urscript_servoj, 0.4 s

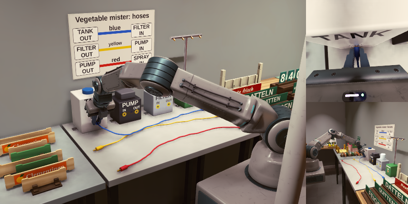R joints -53 65 -54 74 53 37 -2, 739 261 905, 49 -3 -87, -6 -100 0, 13. Torso joints 525. Camera -406 800 1490, 75 -55 -37, -58 -81 1
servoj([-0.9251, 1.1309, -0.9394, 1.2886, 0.9297, 0.6490, -0.0276])
rq_move(224)
set_torso([0.525])

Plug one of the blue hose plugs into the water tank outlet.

servoj([-0.9005, 1.1559, -0.9445, 1.2345, 0.9215, 0.6563, -0.0075])
rq_move(255)
